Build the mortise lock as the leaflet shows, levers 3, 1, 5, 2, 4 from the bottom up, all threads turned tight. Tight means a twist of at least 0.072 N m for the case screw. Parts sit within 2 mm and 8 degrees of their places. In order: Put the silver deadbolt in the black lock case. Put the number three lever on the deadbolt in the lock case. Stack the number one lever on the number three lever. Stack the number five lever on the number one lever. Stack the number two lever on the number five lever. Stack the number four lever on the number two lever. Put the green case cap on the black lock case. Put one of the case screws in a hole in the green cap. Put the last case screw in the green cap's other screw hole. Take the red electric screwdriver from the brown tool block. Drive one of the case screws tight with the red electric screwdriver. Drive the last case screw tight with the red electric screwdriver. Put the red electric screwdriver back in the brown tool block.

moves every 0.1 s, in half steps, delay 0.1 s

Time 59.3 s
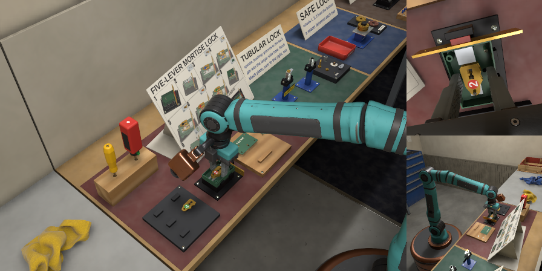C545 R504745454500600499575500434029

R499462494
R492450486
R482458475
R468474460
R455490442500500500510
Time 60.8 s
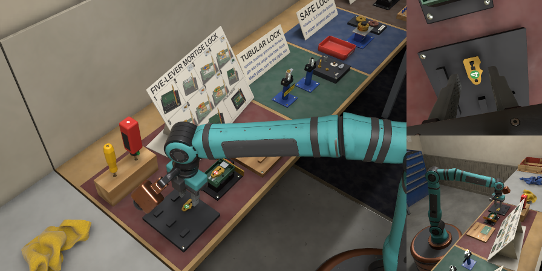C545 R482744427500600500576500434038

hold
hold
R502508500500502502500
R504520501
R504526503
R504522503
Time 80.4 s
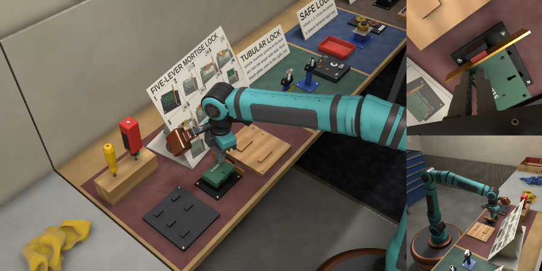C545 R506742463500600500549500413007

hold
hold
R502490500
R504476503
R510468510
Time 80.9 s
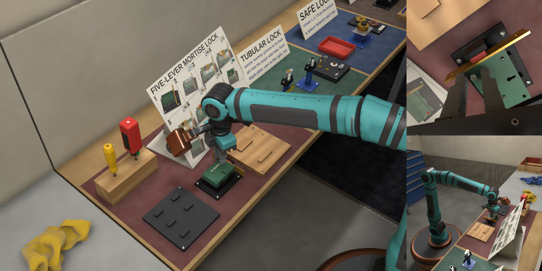C545 R506742463500600500549500413019

R519466521502498500500
R531474542502494500500
R546486563500492500500
R559496579500490500503
R567500591500490500500
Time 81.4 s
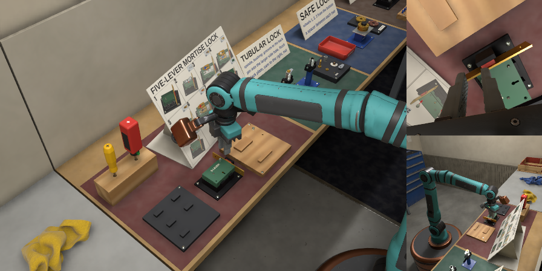C545 R512736472500600500552500414019

R571500595500490500500
R572502598500490500500
R571504595500490500500
R569506593502490500500
R563512584502490498500
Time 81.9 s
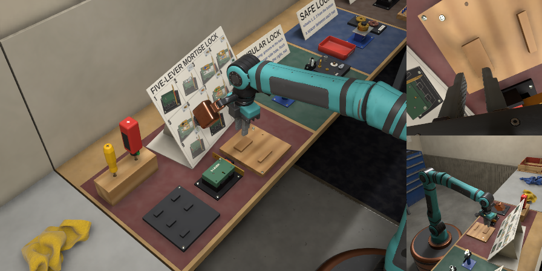C545 R527737494499600499558500419022

R551522568502492498500
R535530545502494498500
R518532523
R509526508500498500500
R502514502500498500500
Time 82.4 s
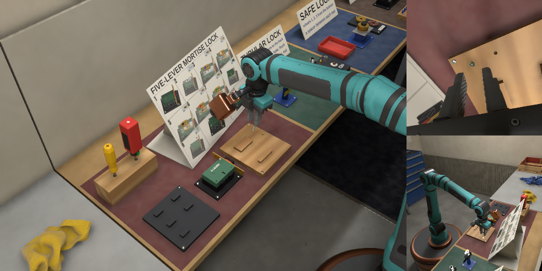C545 R535743506500600500562500422022

R502504500
hold
hold
R500510498
R500520500
R500526500
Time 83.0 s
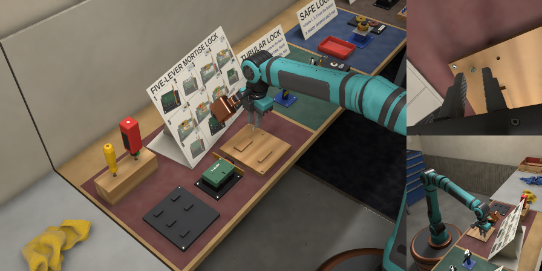C545 R536746506500600500563500422022

R500522500
R500516498
R500508498
hold
hold
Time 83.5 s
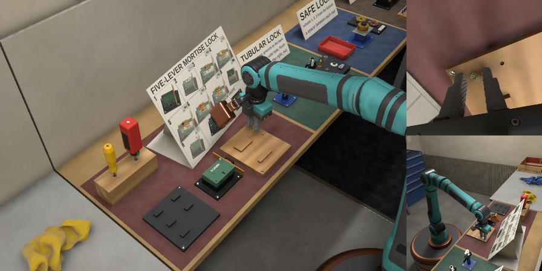C545 R535750506500600500563500422022

R500498498500500500484
hold
hold
hold
R502490498
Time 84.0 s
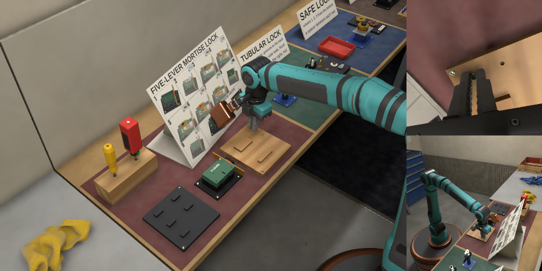C545 R535750506500600500563500422007

R502476498
R500456498
R499438496
R494436487
R487444471
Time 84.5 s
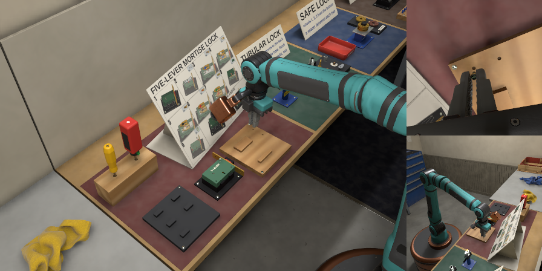C545 R535742506500600500563500422007

R475462447
R460478424
R452490404
R445498395
R444498391500500500500
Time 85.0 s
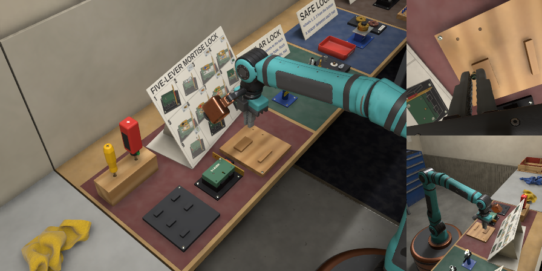C545 R528736492500600500563500422007

R444498389
R442498388
R442500388
R442500388
R444498389
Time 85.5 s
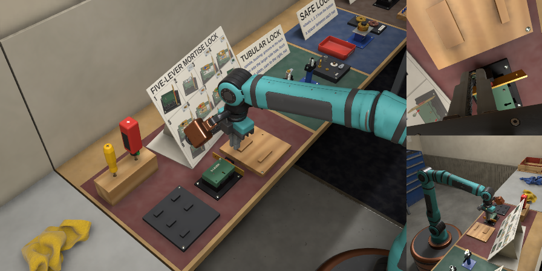C545 R515736467501600501563500422007

R445500395
R450502402
R459508422
R473512445
R485512469
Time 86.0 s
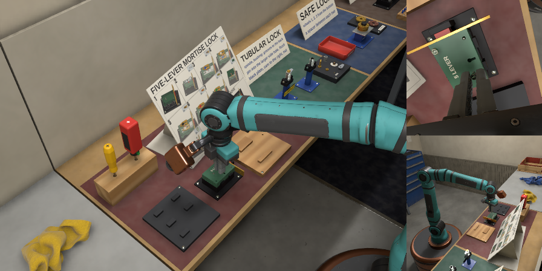C545 R504737447501600501563500422007

hold
hold
hold
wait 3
R504498501
hold
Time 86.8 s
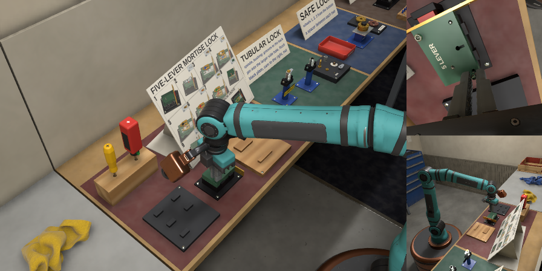C545 R502739443500600500563500422007

hold
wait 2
R500500500
R500504500
R500506500
R502506498
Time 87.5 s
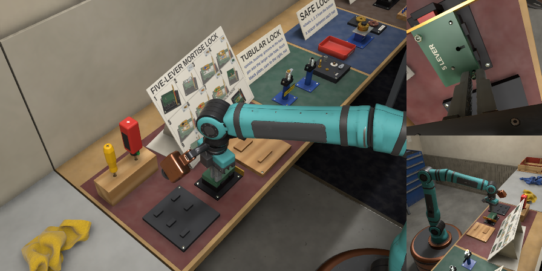C545 R502740443500600500563500422007

R502506498
R502506498
R502506500
R502506500
hold
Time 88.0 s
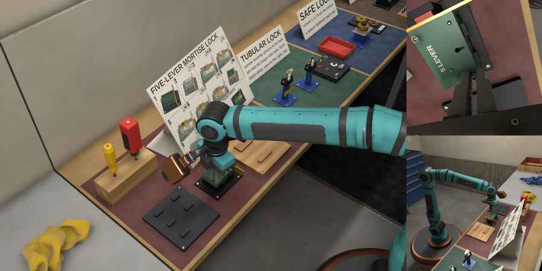C545 R502741443500600500563500422007

hold
hold
R502498498500500500512
hold
hold
R502498500
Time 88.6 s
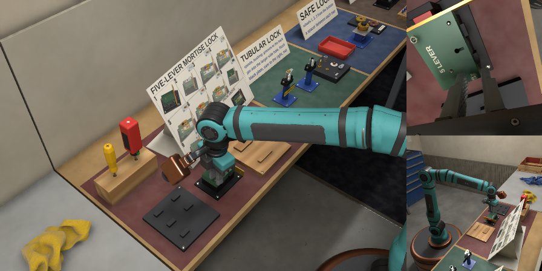C545 R502742443500600500563500422019

R502488500
R502472500
R498446500500512500500
R493418503500528500500
R485398505500544502500
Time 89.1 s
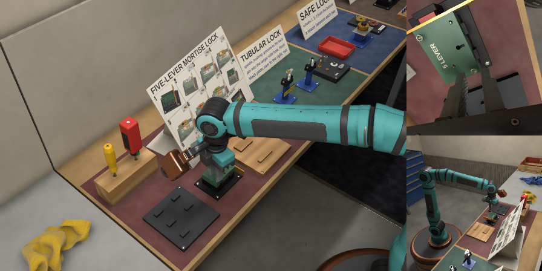C545 R502736443500600500560500420019

R476388508500552500500
R463390512500554500540
R449396515500556500540
R435406521500556500538
R425416524500556500500
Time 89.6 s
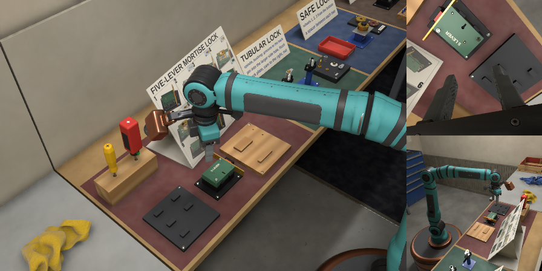C545 R492710446500600500519500402063

R414428528500554500500
R405440530500554500500
R399452533500554500500
R395462534500554500500
R392472536500556500500
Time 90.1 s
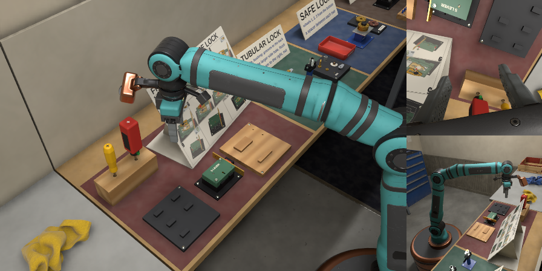C545 R473698452500600499481499402063

R392480536500556500500
R392488536500554500500
R394494536500552500500
R407498533500544500500
R429500524500528500500
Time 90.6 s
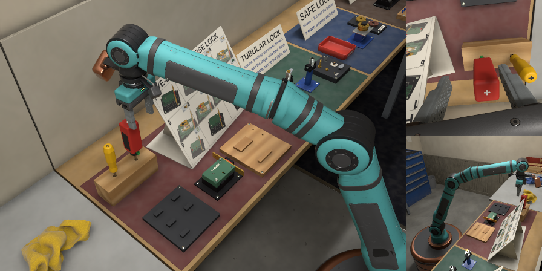C545 R447694460500600499440499420063

R457500515500514500500
hold
hold
R502498500
hold
hold
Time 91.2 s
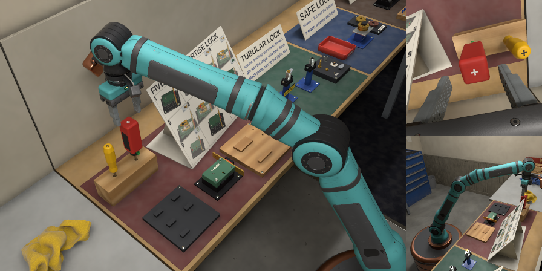C545 R441695462500600499435500424063

R502510502
R502524502
R500550502
R502570500500502500500
R502582500
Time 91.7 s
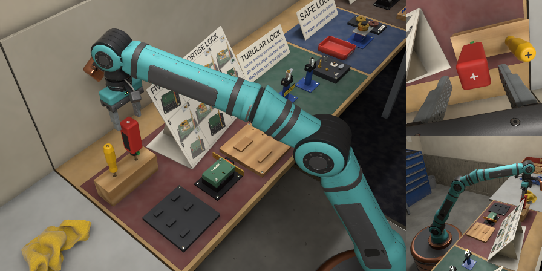C545 R440703462500600499435500424063

R504580501
R504564501
R504544501
R502522498
hold
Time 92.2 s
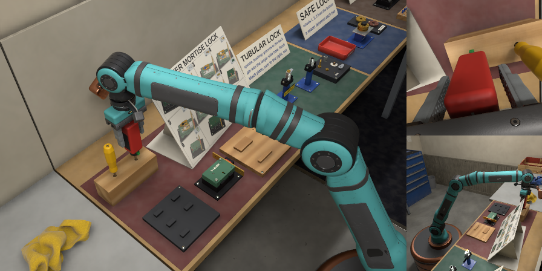C545 R441716462500600499434500425063

hold
R504496501
R504496501500500500466
hold
hold
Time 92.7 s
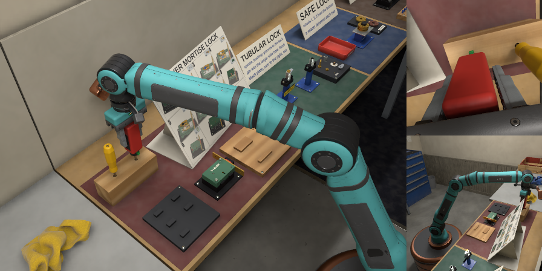C545 R441717462500600499434500425041

hold
R502488500
R502472500
R502442500
R504410501502500502500
R504390501
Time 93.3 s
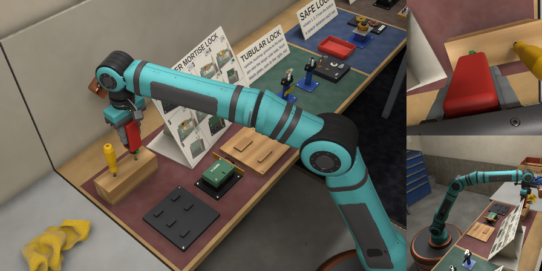C545 R440713462501600499434500425041

R506390501
R515410496
R532440491
R560468482
R588488473
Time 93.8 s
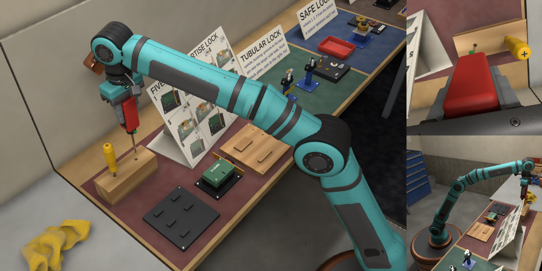C545 R443692461500600500434500425041

R609500466
R622506462
R627510461
R629510459
R631510460
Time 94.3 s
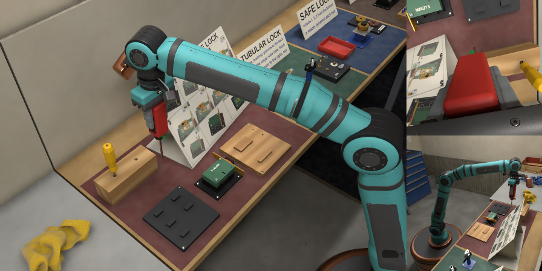C545 R465694454500600500434500425041

R631510460
R627512461
R618516464
R595520470
R565524479
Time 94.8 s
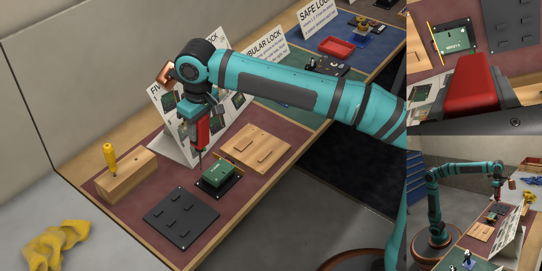C545 R494698446499600500434500425041

R535520488
hold
hold
hold
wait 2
R504500501
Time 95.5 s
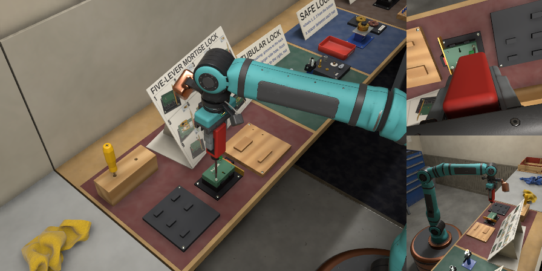C545 R502702443500600500434500425041

R504508501
R504514501
R502516500
R502514500
R502512498
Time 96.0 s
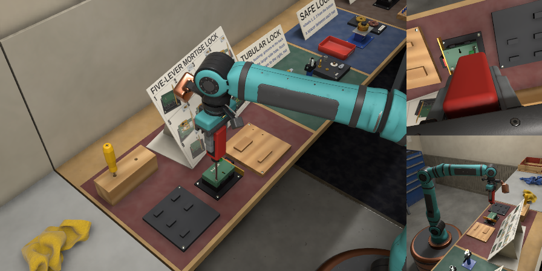C545 R502704443500600500434500425041

hold
hold
R502508500
hold
R502506498
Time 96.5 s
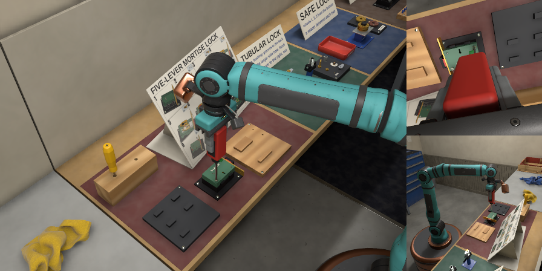C545 R502705443499600500434499425041

hold
hold
hold
hold
R502506500
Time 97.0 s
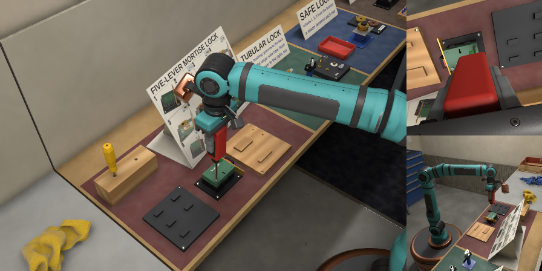C545 R502705443500600500434500425041

hold
hold
R502506498
hold
R502506498
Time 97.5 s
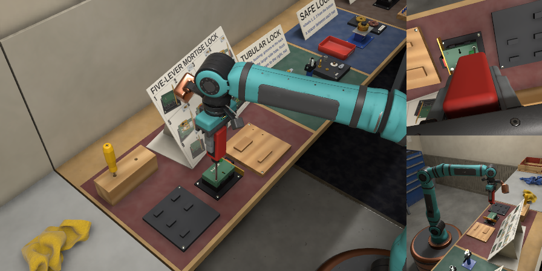C545 R502705443499600500434500425041

hold
hold
hold
hold
R502506498
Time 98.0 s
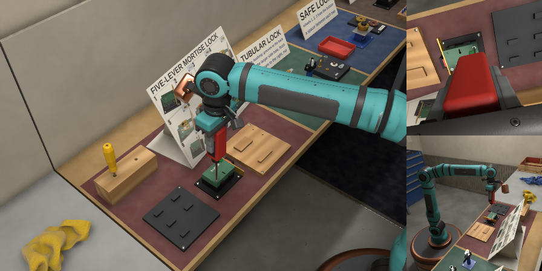C545 R502705443500600500434500425041

hold
hold
R502506500
hold
hold
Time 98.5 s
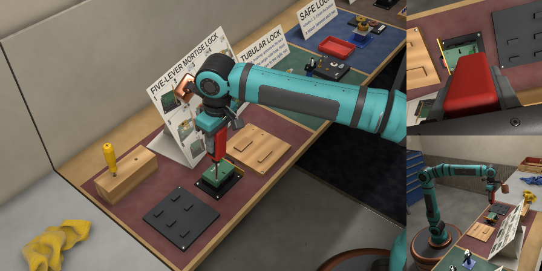C545 R502705443499600500434500425041

R502506498
hold
R502506498
hold
hold
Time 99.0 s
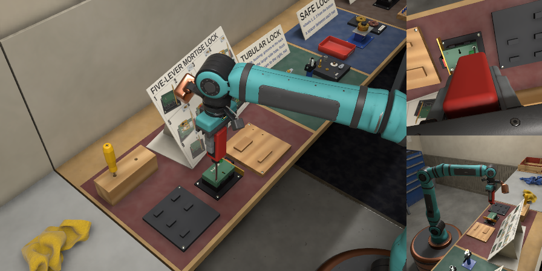C545 R502705443499600500434500425041

hold
R502508500
hold
R502506500
hold
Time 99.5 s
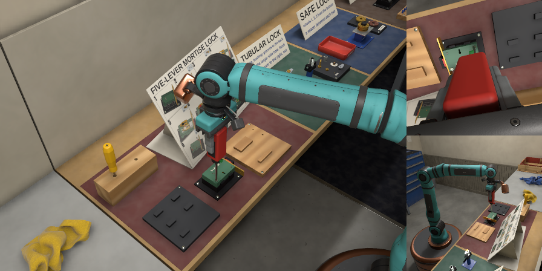C545 R502705443499600500435500424041

hold
hold
hold
hold
hold
hold
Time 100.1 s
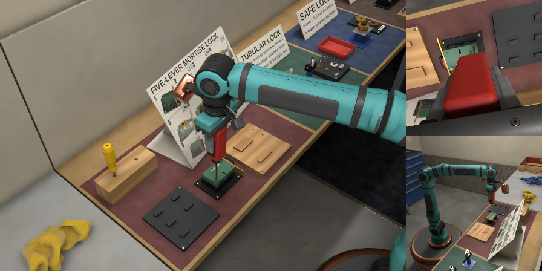C545 R502705443499600500435500424041

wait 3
R502492498
R502478500
R505468509
R508458522
R514456547
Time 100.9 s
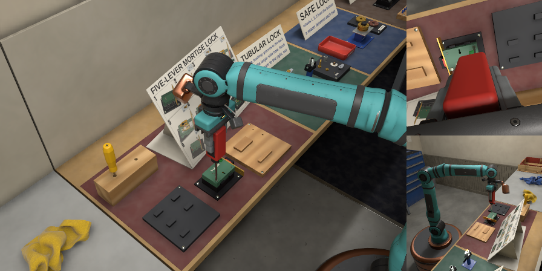C545 R502703445500600499434499425041

R516474570
R516498584
R516502584
R515506564
R511512541
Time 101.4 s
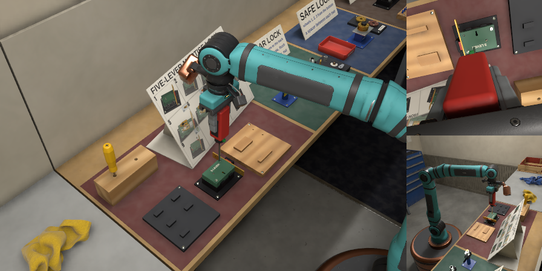C545 R505701461500600499434499425041

hold
R503502505
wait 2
R502500498
R500506498
R500510500
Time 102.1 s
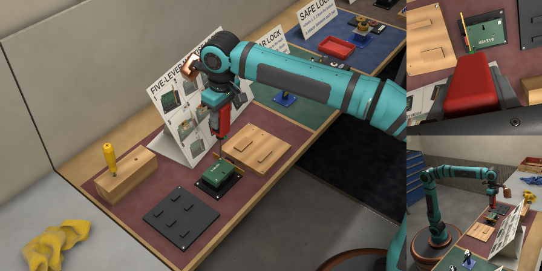C545 R506703463500600500434500425041

R500512500
R502512500
R502512498
R502510500
R500508500
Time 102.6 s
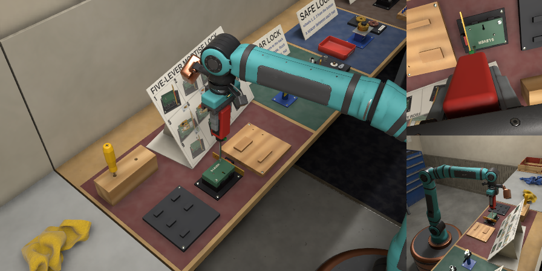C545 R506704463499600500434500425041

R502506500
R502506498
hold
hold
hold
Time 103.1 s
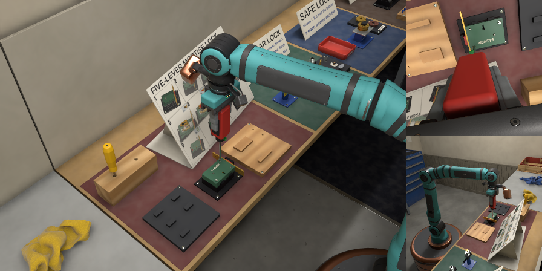C545 R506704463499600500434500425041

hold
hold
hold
hold
hold
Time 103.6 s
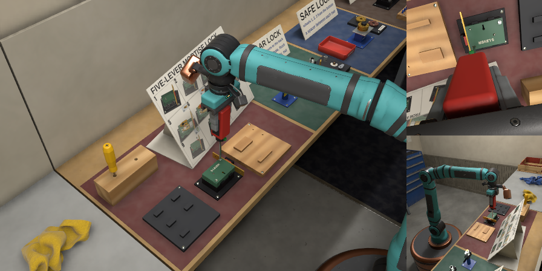C545 R506705463499600500434500425041

R502506498
hold
hold
hold
hold
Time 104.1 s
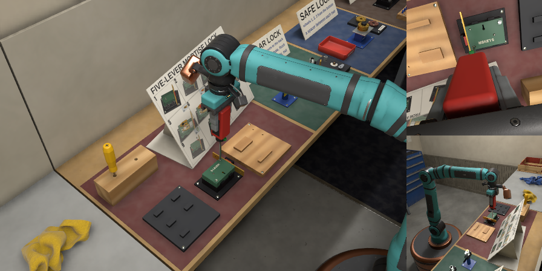C545 R506705463499600500434500425041

hold
hold
hold
hold
R502506498
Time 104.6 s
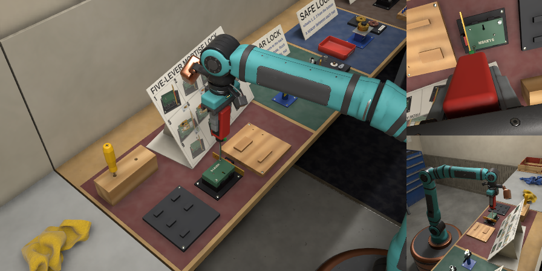C545 R506705463499600500434500425041

hold
hold
hold
hold
hold
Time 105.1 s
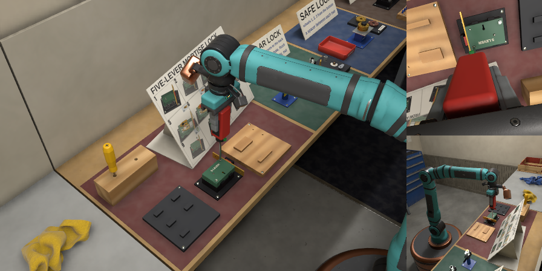C545 R506705463499600500434500425041

hold
R502506500
hold
hold
R502506498
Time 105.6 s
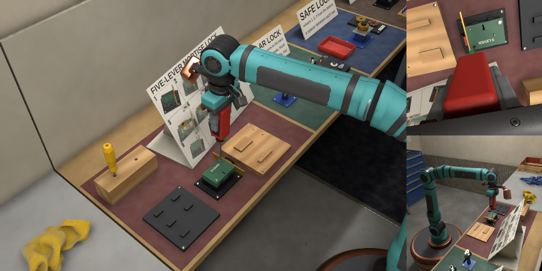C545 R506705463499600500434500425041

hold
hold
hold
hold
hold
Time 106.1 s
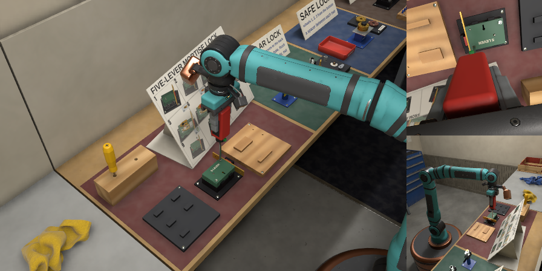C545 R506705463499600500434500425041

R502506498
hold
hold
hold
hold
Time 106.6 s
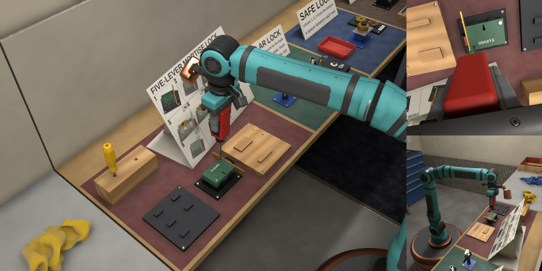C545 R506705463500600500435500424041

hold
hold
R502490500
R500474500
R488456498
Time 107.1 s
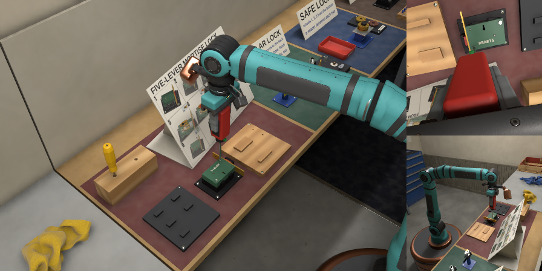C545 R506705464500600500435500424041

R474438498
R450432497
R425454497
R398486501
R384490500
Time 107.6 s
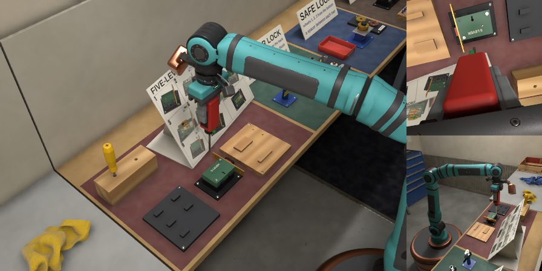C545 R495696463500600500434500425041

R379488497
R379488497
R377488497
R376488499
R378488499
